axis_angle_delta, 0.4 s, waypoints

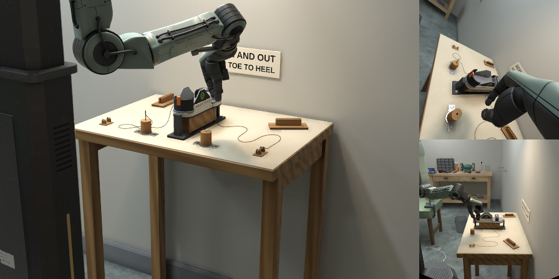R 505 -81 948, 16 -5 -99, 60 80 6, 2, tips 19 41 149, 21 72 150, 8 52 89, -14 49 80. Base. Camera -889 -977 1380, 79 52 -33, 55 -83 1

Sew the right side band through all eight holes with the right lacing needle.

position: -0.9 -9.9 -7.1; rotation: -0.13 0.06 0.99 27.5; gripper: 0.3; thumb: 0.0 0.0 0.1; index: 0.0 0.0 0.0; middle: 0.0 0.0 0.0; ring: 0.0 0.0 0.0
